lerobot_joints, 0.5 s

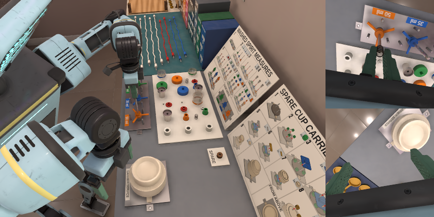R joints 141 14 -91 85 -69 96 -108, 497 -22 237, 0 0 -100, 0 100 0, 110. L joints -26 100 72 136 107 -98 86, 335 338 159, -1 0 -100, -50 87 0, 14. Torso joints 376. Base. Camera 737 -219 755, -31 63 -71, 91 41 -4
{"right_j1.pos": 141.0, "right_j2.pos": 13.9, "right_j3.pos": -90.6, "right_j4.pos": 85.0, "right_j5.pos": -69.3, "right_j6.pos": 96.3, "right_j7.pos": -107.8, "right_grip.pos": 100, "left_j1.pos": -25.8, "left_j2.pos": 99.8, "left_j3.pos": 72.1, "left_j4.pos": 136.3, "left_j5.pos": 106.6, "left_j6.pos": -97.5, "left_j7.pos": 86.1, "left_grip.pos": 12, "t1.pos": 376.3, "forward.pos": 0.0, "left.pos": 0.0, "turn_left.pos": 0.0}

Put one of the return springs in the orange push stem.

{"right_j1.pos": 141.0, "right_j2.pos": 13.9, "right_j3.pos": -90.6, "right_j4.pos": 85.0, "right_j5.pos": -69.3, "right_j6.pos": 96.3, "right_j7.pos": -107.8, "right_grip.pos": 100, "left_j1.pos": -37.4, "left_j2.pos": 98.0, "left_j3.pos": 69.5, "left_j4.pos": 139.1, "left_j5.pos": 94.6, "left_j6.pos": -89.6, "left_j7.pos": 86.2, "left_grip.pos": 8, "t1.pos": 376.1, "forward.pos": 0.0, "left.pos": 0.0, "turn_left.pos": 0.0}
